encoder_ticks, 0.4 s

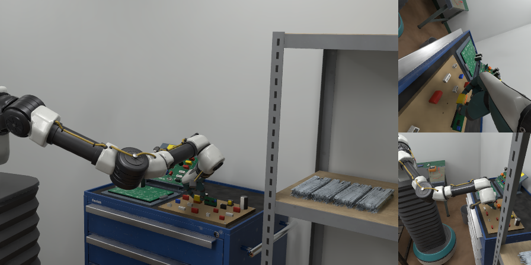R joints 20 60 68 97 -75 -106, 476 -556 42, 49 -10 -87, 27 96 4, 12, tips 15 27 124, 15 63 125, 7 43 68, -10 40 60, -21 39 54. Torso joints 452. Base. Camera -1174 -1110 590, 93 31 -18, 32 -95 3
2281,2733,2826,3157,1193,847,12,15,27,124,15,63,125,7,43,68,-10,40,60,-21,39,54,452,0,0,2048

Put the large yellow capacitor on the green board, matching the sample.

2297,2636,2969,3018,1210,1004,0,16,34,122,16,56,123,6,45,64,-10,41,58,-21,41,52,452,0,0,2048
